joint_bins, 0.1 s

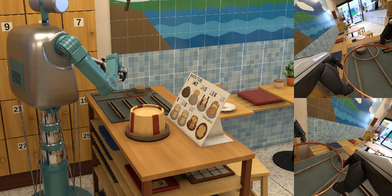R joints 36 14 -44 100 18 -74 53, 508 -15 140, 0 34 -94, 100 4 1, 35, tips 13 12 124, 15 81 125, 6 44 69. L joints 21 25 -18 111 28 -76 36, 498 182 142, 3 -33 -94, -100 -5 -1, 37, tips 13 -11 124, 15 -83 125, 6 -44 73. Torso joints 410. Base. Camera -912 -1955 864, 61 72 -33, 76 -65 -1

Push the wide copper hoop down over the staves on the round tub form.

129 128 129 129 129 126 128 95 128 128 128 128 128 128 128 128 128 130 128 128 129 128 126 129 95 128 128 128 128 128 128 128 128 128 128 128 128 128
